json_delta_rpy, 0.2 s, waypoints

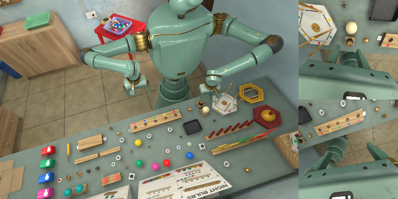R 337 -320 309, 0 0 -100, 0 -100 0, 110. L 372 102 144, 0 0 -100, -6 -100 0, 50. Base. Camera 836 -270 1042, -51 0 -86, 19 97 -11

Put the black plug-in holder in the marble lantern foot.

{"right": {"position": {"x": 0.4, "y": -0.3, "z": 0.7}, "rotation": {"roll": 0.1, "pitch": 0.5, "yaw": 0.0}}, "left": {"position": {"x": -7.6, "y": -8.5, "z": -38.2}, "rotation": {"roll": -0.4, "pitch": -0.1, "yaw": -0.2}}, "base": {"forward": 0.0, "left": 0.1, "turn_left": 0.0}}
